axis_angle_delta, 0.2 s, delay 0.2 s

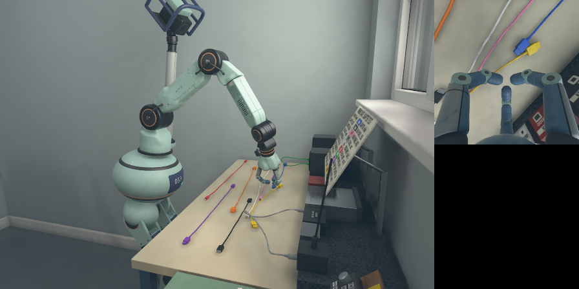R 513 19 47, 10 30 -95, 97 19 17, 15, tips 0 -16 132, 13 8 133, -14 8 133. Base. Camera 692 -1206 487, -32 92 -21, 95 32 -3

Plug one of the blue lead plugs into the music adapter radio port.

position: -0.3 1.3 -3.1; rotation: -0.31 -0.20 -0.93 1.4; gripper: 1.5; thumb: 0.0 0.0 0.1; index: 0.0 0.0 0.0; middle: 0.0 0.0 0.0
base: 0.0 0.0 0.0
